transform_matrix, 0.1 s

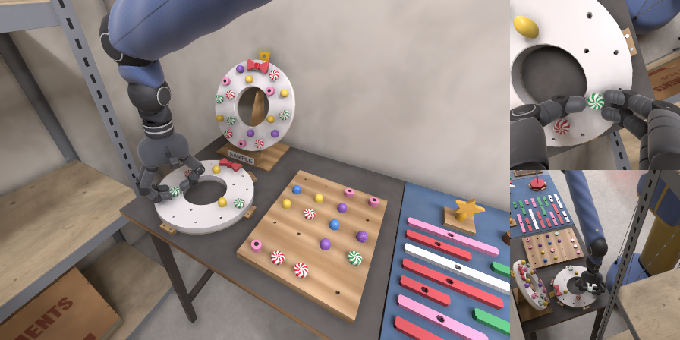R 686 251 826, -1 2 -100, -82 57 2, 23, tips 0 -25 156, 15 22 159, -15 21 159. Base. Camera 366 -138 1263, 70 34 -62, 43 -90 -1
matrix: -0.569 -0.822 -0.014 0.686 -0.822 0.568 0.019 0.251 -0.007 0.022 -1.000 0.826; gripper: 0.023; thumb: 0.000 -0.025 0.156; index: 0.015 0.022 0.159; middle: -0.015 0.021 0.159
base: 0.000 0.000 0.000

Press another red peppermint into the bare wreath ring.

matrix: -0.569 -0.822 -0.014 0.686 -0.822 0.569 0.018 0.251 -0.007 0.022 -1.000 0.837; gripper: 0.027; thumb: 0.000 -0.026 0.158; index: 0.015 0.024 0.160; middle: -0.015 0.024 0.160
